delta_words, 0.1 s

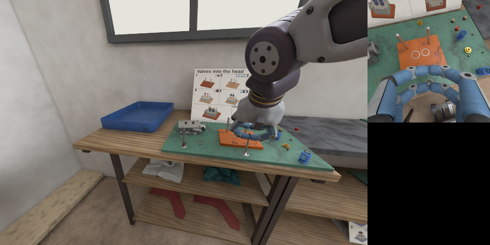R 201 179 333, 23 83 51, 92 0 -40, 0, tips 18 -7 131, 18 6 131, -18 8 132, -18 -8 132. Base. Camera 261, 0 40 92, 100 0 0

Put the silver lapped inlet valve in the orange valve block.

R up 4 away 1t500501499i500498498m500496497r500504497 B500500500
